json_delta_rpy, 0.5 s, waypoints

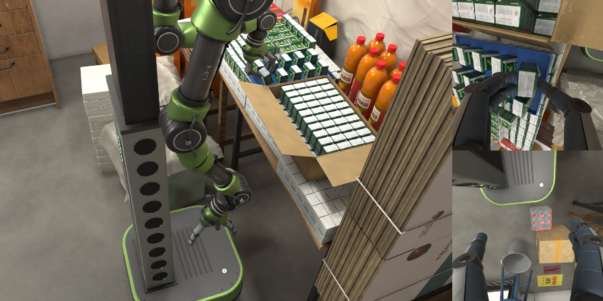R 57 -221 700, 0 0 -100, 100 0 0, 126, tips 0 -75 146, 12 74 147, -12 74 147. L 397 237 983, 42 4 -91, -90 -10 -43, 29, tips 0 23 145, 12 -23 147, -12 -23 147. Base. Camera -231 -987 1976, 26 64 -72, 94 -33 5

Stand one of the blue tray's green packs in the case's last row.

{"right": {"position": {"x": -1.0, "y": -0.1, "z": 0.0}, "rotation": {"roll": 0.0, "pitch": -0.1, "yaw": 0.0}, "index": {"index_x": 0.0, "index_y": -0.1, "index_z": 0.0}, "middle": {"middle_x": 0.0, "middle_y": -0.1, "middle_z": 0.0}}, "left": {"position": {"x": 1.5, "y": -86.3, "z": 72.2}, "rotation": {"roll": -9.7, "pitch": -4.0, "yaw": 16.8}, "grip": 0.11, "thumb": {"thumb_x": 0.0, "thumb_y": -7.6, "thumb_z": -2.4}, "index": {"index_x": 0.0, "index_y": 6.9, "index_z": -1.9}, "middle": {"middle_x": 0.0, "middle_y": 6.9, "middle_z": -1.9}}, "base": {"forward": 0.2, "left": 0.0, "turn_left": 0.0}}
